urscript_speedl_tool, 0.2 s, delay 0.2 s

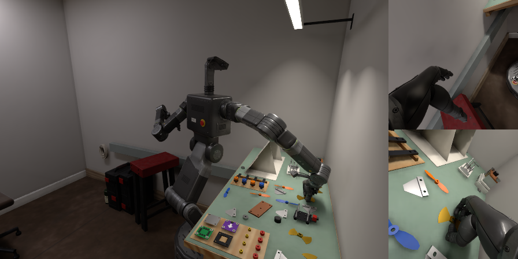R 570 614 941, 0 100 0, 30 0 95, 13, tips 17 27 106, 17 67 107, 6 43 74, -10 40 66, -21 39 60. L -183 478 1781, 0 100 0, -83 0 -56, 96, tips 15 12 123, 21 -106 124, 4 -106 125, -13 -107 122, -28 -104 102. Base. Camera 1463, 0 25 97, 100 0 0

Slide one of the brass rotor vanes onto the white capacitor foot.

speedl(in_tool([-0.002, 0.000, 0.005, 0.00, 0.00, 0.00]), a=5) # right
rq_move(233) # right
set_thumb([0.005, 0.020, 0.000]) # right
set_index([0.007, -0.025, 0.000]) # right
set_middle([0.000, 0.000, 0.000]) # right
set_ring([0.000, 0.000, 0.000]) # right
set_little([0.000, 0.000, 0.000]) # right
speedl(in_tool([0.000, 0.000, 0.000, 0.00, 0.00, 0.00]), a=5) # left
rq_move(0) # left
set_thumb([0.000, 0.000, 0.000]) # left
set_index([0.000, 0.000, 0.000]) # left
set_middle([0.000, 0.000, 0.000]) # left
set_ring([0.000, 0.000, 0.000]) # left
set_little([0.000, 0.000, 0.000]) # left
set_base([0.000, 0.000, 0.00])
